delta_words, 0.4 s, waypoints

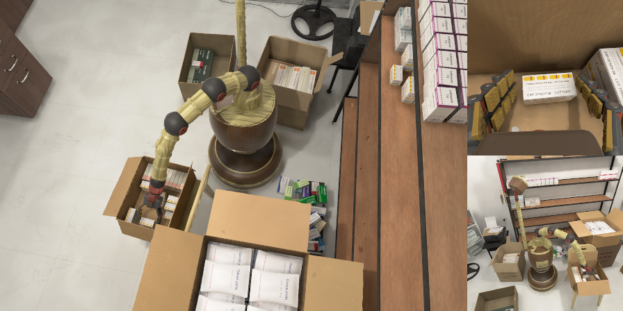R -576 1841 428, -33 71 -63, -93 -12 35, 95. Base. Camera 2323, -5 91 41, 100 5 0

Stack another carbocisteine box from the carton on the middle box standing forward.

R up 2 away 7 tipnear 1 ccw 2 tipright 4 B500500500
